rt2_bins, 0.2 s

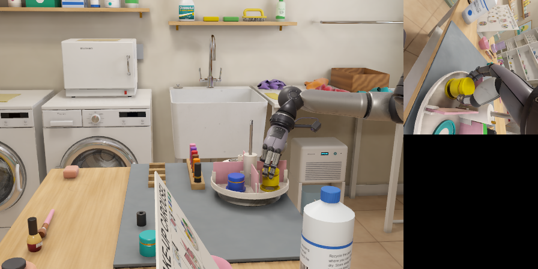R 245 -449 93, 14 -12 -98, 71 70 1, 38, tips 13 14 104, 20 65 105, 5 65 105, -8 36 46. Base. Camera 835 512 486, -37 -89 -26, -93 38 1

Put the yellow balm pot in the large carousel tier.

0 128 128 124 125 127 128 180 128 128 128 128 128 128 128 128 128 128 128 128 128 128 128
